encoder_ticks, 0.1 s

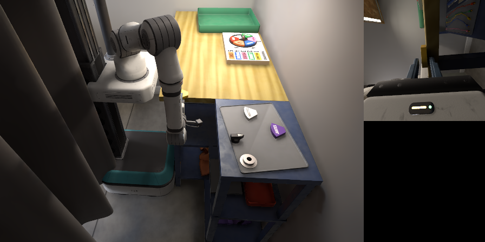R joints 56 59 115 34 95 -87, 307 -138 867, 0 100 0, 0 0 -100, 26. Torso joints 491. Base. Camera 365 -912 1517, -5 70 -72, 100 6 0
2681,2723,3356,2440,3124,1058,26,491,0,0,2048

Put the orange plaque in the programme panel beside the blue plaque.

2681,2723,3356,2440,3124,1058,8,491,0,0,2048
